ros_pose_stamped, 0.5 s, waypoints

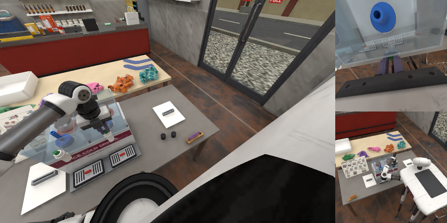R 631 70 292, 1 0 -100, 0 -100 0, 14. Base. Camera 238 -40 741, 58 -34 -74, -51 -86 0
pose: {position: {x: 0.6309, y: 0.0696, z: 0.2925}, orientation: {x: -1.000, y: -0.001, z: -0.003, w: 0.002}}
gripper: {position: 0.0143}
base: {forward: 0.0000, left: 0.0000, turn_left: 0.000}

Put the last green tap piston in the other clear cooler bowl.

pose: {position: {x: 0.6309, y: 0.0696, z: 0.2915}, orientation: {x: -1.000, y: -0.002, z: -0.003, w: 0.002}}
gripper: {position: 0.0543}
base: {forward: 0.0000, left: 0.0001, turn_left: 0.000}
